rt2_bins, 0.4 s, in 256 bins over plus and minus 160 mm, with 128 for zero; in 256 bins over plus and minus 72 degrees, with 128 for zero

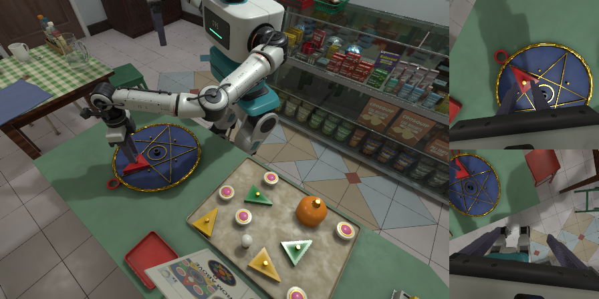R 332 -138 321, 0 0 -100, -17 -99 0, 128. L 607 208 81, 0 2 -100, -39 -92 -2, 34. Base. Camera 569 815 731, -32 -55 -77, -87 49 1

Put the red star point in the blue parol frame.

0 128 128 128 128 128 128 0 128 127 118 128 128 128 187 128 128 128
